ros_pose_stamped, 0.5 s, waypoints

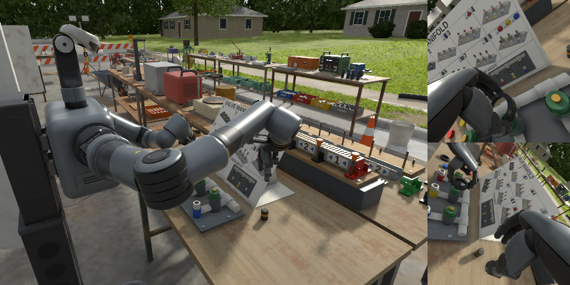R 521 -361 248, -1 0 -100, 54 84 0, 46, tips 17 16 124, 26 78 125, 6 78 125, -13 40 67. L 456 -76 157, 0 0 -100, -99 -13 0, 51, tips 17 -12 124, 26 -79 125, 6 -79 125, -13 -42 56. Base. Camera -14 -903 665, 49 78 -39, 85 -53 0
right_pose: {position: {x: 0.5206, y: -0.3607, z: 0.2480}, orientation: {x: -0.280, y: -0.960, z: 0.001, w: 0.003}}
right_gripper: {position: 0.0455}
right_thumb: {thumb_x: 0.0170, thumb_y: 0.0157, thumb_z: 0.1239}
right_index: {index_x: 0.0263, index_y: 0.0777, index_z: 0.1247}
right_middle: {middle_x: 0.0056, middle_y: 0.0777, middle_z: 0.1246}
right_ring: {ring_x: -0.0131, ring_y: 0.0403, ring_z: 0.0665}
left_pose: {position: {x: 0.4564, y: -0.0764, z: 0.1570}, orientation: {x: -0.751, y: 0.661, z: 0.001, w: 0.000}}
left_gripper: {position: 0.0507}
left_thumb: {thumb_x: 0.0166, thumb_y: -0.0120, thumb_z: 0.1235}
left_index: {index_x: 0.0265, index_y: -0.0790, index_z: 0.1246}
left_middle: {middle_x: 0.0056, middle_y: -0.0795, middle_z: 0.1246}
left_ring: {ring_x: -0.0135, ring_y: -0.0419, ring_z: 0.0564}
base: {forward: 0.0000, left: 0.0000, turn_left: 0.000}

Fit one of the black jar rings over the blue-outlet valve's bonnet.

right_pose: {position: {x: 0.5198, y: -0.3608, z: 0.2484}, orientation: {x: -0.280, y: -0.960, z: 0.003, w: 0.002}}
right_gripper: {position: 0.0465}
right_thumb: {thumb_x: 0.0162, thumb_y: 0.0153, thumb_z: 0.1239}
right_index: {index_x: 0.0268, index_y: 0.0777, index_z: 0.1247}
right_middle: {middle_x: 0.0056, middle_y: 0.0776, middle_z: 0.1246}
right_ring: {ring_x: -0.0132, ring_y: 0.0403, ring_z: 0.0663}
left_pose: {position: {x: 0.4428, y: -0.1669, z: 0.1454}, orientation: {x: -0.774, y: 0.633, z: 0.002, w: -0.003}}
left_gripper: {position: 0.0363}
left_thumb: {thumb_x: 0.0191, thumb_y: -0.0386, thumb_z: 0.1185}
left_index: {index_x: 0.0256, index_y: -0.0648, index_z: 0.1226}
left_middle: {middle_x: 0.0056, middle_y: -0.0652, middle_z: 0.1214}
left_ring: {ring_x: -0.0133, ring_y: -0.0416, ring_z: 0.0571}
base: {forward: -0.0009, left: 0.0000, turn_left: -0.001}
